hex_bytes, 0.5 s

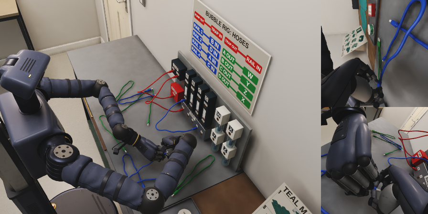R 27 1103 783, -14 99 -6, -43 0 90, 0, tips 18 35 106, 19 55 108, 7 45 63, -10 43 57, -22 41 51. L 4 1080 768, 68 62 38, -48 -1 88, 12, tips 15 -28 124, 15 -66 125, 7 -44 74, -10 -40 66, -21 -39 59. Base. Camera 1157, 0 71 71, 100 0 0

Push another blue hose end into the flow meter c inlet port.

800800800800800800FFF8008008008008008008008008008008008008008008008267FF85A800800800DF6800800800800800800800800800800800800800800800800800800
